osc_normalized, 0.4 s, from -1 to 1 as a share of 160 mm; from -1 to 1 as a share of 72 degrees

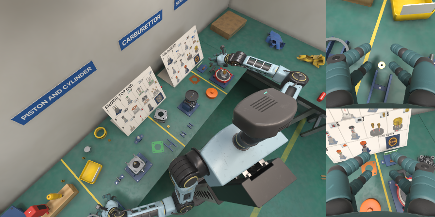R 602 -378 252, 74 7 -67, 9 -100 0, 32, tips 19 -24 131, 19 24 131, -19 24 131, -19 -24 131. L 160 654 85, 55 39 -74, 57 -82 0, 31, tips 19 24 131, 19 -23 131, -19 -23 131, -19 23 131. Base. Camera 56 337 1144, 38 -22 -90, -49 -87 0

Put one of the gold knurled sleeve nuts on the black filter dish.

[0.000, 0.000, 0.000, 0.000, 0.000, 0.000, 0.42, 0.000, 0.000, 0.000, 0.000, 0.000, 0.000, 0.000, 0.000, 0.000, 0.000, 0.000, 0.000, 0.027, -0.007, -0.181, 0.000, 0.000, 0.000, 0.45, 0.000, 0.000, 0.000, 0.000, 0.000, 0.000, 0.000, 0.000, 0.000, 0.000, 0.000, 0.000, 0.000, 0.000, 0.000]
